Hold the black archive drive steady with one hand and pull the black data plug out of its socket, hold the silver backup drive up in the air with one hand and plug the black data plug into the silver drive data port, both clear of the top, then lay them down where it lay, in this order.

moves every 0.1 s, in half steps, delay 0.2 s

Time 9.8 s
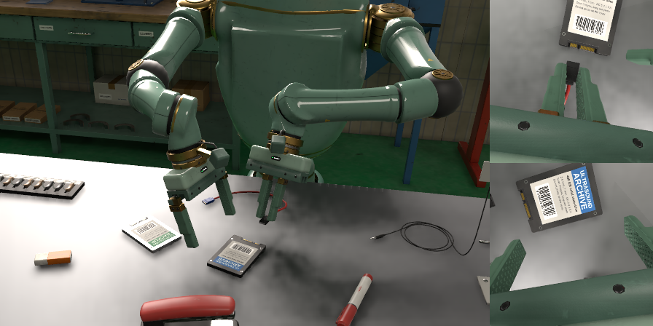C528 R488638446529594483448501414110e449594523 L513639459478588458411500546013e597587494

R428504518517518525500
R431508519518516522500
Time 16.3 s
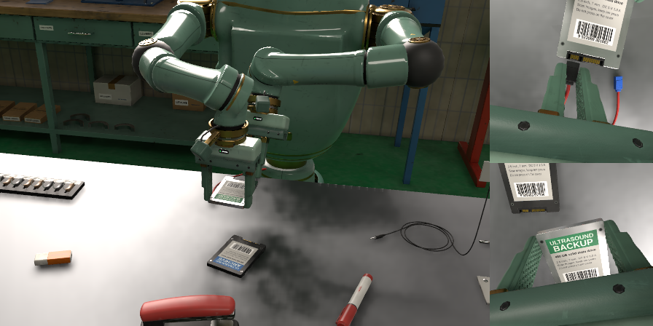C528 R495632460500600500405500530069e454582519 L506630483486589457404500530013e584572492

L496500488492500502500
L496500484490500503500
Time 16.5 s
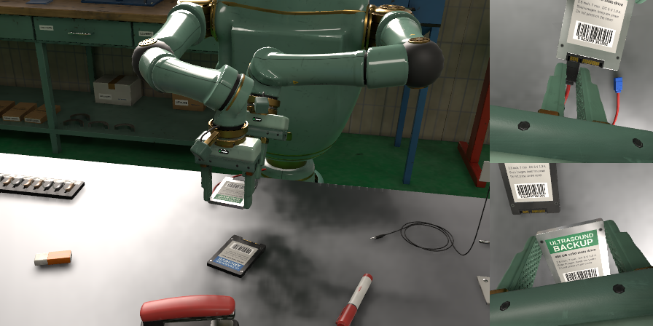C528 R494632459500600499405500531069e454582519 L506630483487590458405500530013e584572492

L495498480
L495498480492498502500e496492500
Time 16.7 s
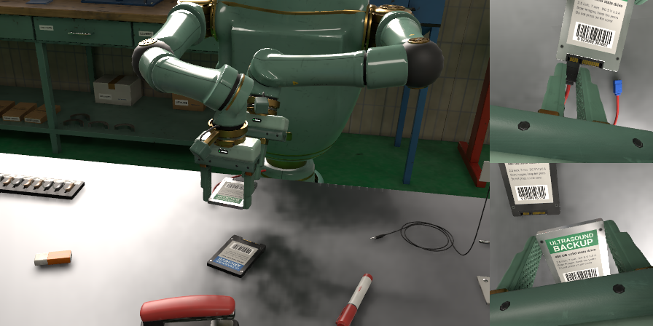C528 R494632459500600499405500531069e454582519 L506630482486589456405500530013e584572492

L496498482490498503500e496486500
Le498486501
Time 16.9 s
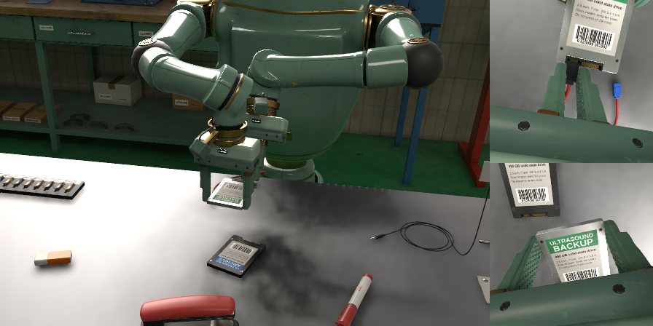C528 R494631459500600498405500531069e454582519 L505631481486588455405500530013e584572492

L500496496498500501500
R507500514 L503496505502500499500
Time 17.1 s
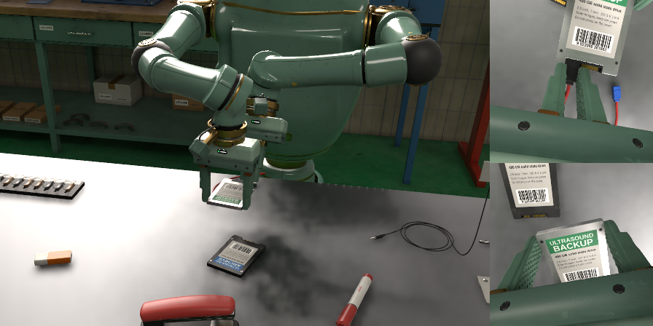C528 R494631458499600498405500531069e453582519 L505631480485587453405500530013e583570492

L504498509504500500500
L503498510506500499500
